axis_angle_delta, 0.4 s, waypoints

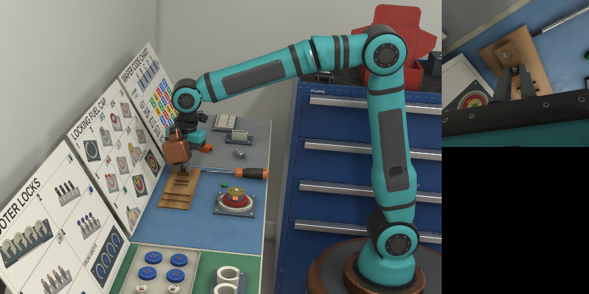R 711 -104 834, 0 0 -100, -87 49 0, 15. Camera 905 1481 1627, -17 -90 -41, -99 16 5

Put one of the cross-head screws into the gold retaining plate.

position: 0.0 0.1 1.1; gripper: 0.0
